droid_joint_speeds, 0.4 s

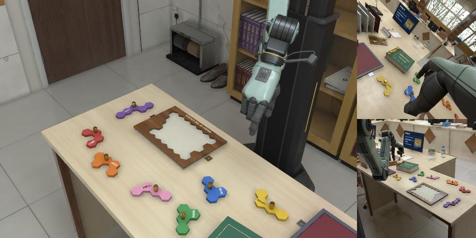R joints -41 20 116 -15 -102 16, 524 339 262, 0 -1 -100, 96 29 0, 57, tips 20 3 149, 20 105 150, 8 52 89, -14 48 80. Torso joints 725. Camera 1252 882 940, -49 -62 -60, -78 63 -1

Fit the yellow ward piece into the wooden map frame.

[0.13, 0.21, -0.50, 0.81, 0.35, -0.94, 0.71, 0.000, 0.034, 0.000, 0.000, -0.035, 0.000, 0.000, 0.000, 0.000, 0.000, 0.000, 0.000, 0.000]
